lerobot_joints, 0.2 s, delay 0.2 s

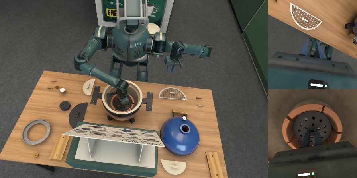R joints 102 11 -100 82 -78 84 -50, 481 1 857, 1 0 -100, -87 -49 -1, 15. L joints 119 80 -77 133 -56 114 -104, 257 303 1001, 1 0 -100, 25 -97 1, 24. Torso joints 258. Base. Camera 1034 78 1879, -56 -1 -83, -10 99 5
{"right_j1.pos": 101.6, "right_j2.pos": 11.5, "right_j3.pos": -99.9, "right_j4.pos": 81.9, "right_j5.pos": -78.2, "right_j6.pos": 83.8, "right_j7.pos": -50.5, "right_grip.pos": 14, "left_j1.pos": 119.2, "left_j2.pos": 79.9, "left_j3.pos": -77.5, "left_j4.pos": 133.0, "left_j5.pos": -56.3, "left_j6.pos": 114.4, "left_j7.pos": -104.0, "left_grip.pos": 22, "t1.pos": 257.7, "forward.pos": 0.0, "left.pos": 0.0, "turn_left.pos": 0.0}

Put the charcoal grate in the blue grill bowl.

{"right_j1.pos": 101.3, "right_j2.pos": 11.5, "right_j3.pos": -100.0, "right_j4.pos": 82.0, "right_j5.pos": -78.5, "right_j6.pos": 83.6, "right_j7.pos": -50.5, "right_grip.pos": 0, "left_j1.pos": 119.2, "left_j2.pos": 79.9, "left_j3.pos": -77.5, "left_j4.pos": 133.0, "left_j5.pos": -56.3, "left_j6.pos": 114.4, "left_j7.pos": -104.0, "left_grip.pos": 22, "t1.pos": 257.7, "forward.pos": 0.0, "left.pos": -0.1, "turn_left.pos": 0.0}
